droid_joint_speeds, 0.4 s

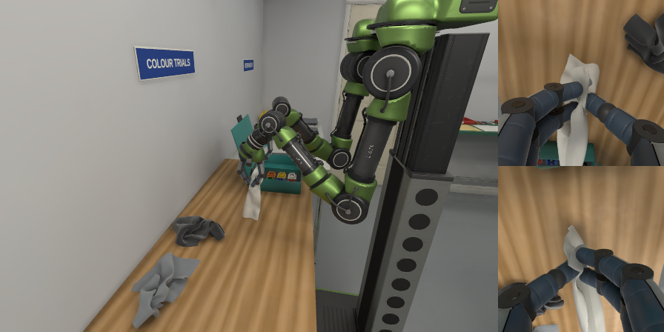R joints -18 2 135 -9 -97 -165, 449 -111 1088, 1 6 -100, -100 1 -1, 0, tips 0 -9 145, 12 4 147, -12 4 147. L joints -16 0 135 -7 -95 -165, 448 117 1082, 1 -8 -100, 100 0 1, 0, tips 0 11 145, 12 -7 146, -12 -6 147. Torso joints 719. Base. Camera 276 944 1494, 20 -90 -38, -98 -21 0

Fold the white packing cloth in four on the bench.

[0.02, 0.30, -0.23, -0.14, -0.11, -0.04, 1.00, 0.000, 0.000, 0.000, 0.000, 0.000, 0.000, 0.000, 0.000, 0.000, -0.07, 0.26, -0.28, -0.09, 0.00, 0.01, 1.00, 0.000, 0.000, 0.000, 0.000, 0.000, 0.000, 0.000, 0.000, 0.000, 0.000, 0.000, 0.000, 0.000]
